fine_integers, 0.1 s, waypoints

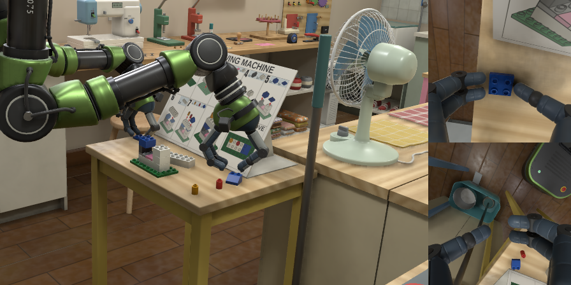R 400 -358 907, -1 1 -100, -59 81 1, 22, tips 0 -20 130, 12 19 130, -12 19 130. L 559 216 783, 0 3 -100, 12 -99 -3, 35, tips 0 27 130, 12 -25 131, -12 -25 131. Base. Camera -342 -1149 1323, 62 72 -32, 77 -64 6
39984,-35784,90722,9669,-29847,-126,2184,0,-1990,12969,1152,1902,13048,-1151,1905,13045,55899,21644,78308,-31034,-1792,-8,3526,0,2695,12976,1151,-2534,13102,-1152,-2548,13099,0,0,0

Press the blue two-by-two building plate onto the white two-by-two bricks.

39965,-35801,90715,9726,-29831,-143,2181,0,-2011,12978,1152,1850,12970,-1152,1932,13058,55881,21638,78313,-31095,-1658,67,3573,0,2690,12983,1151,-2519,13020,-1151,-2546,13026,83,4,-2
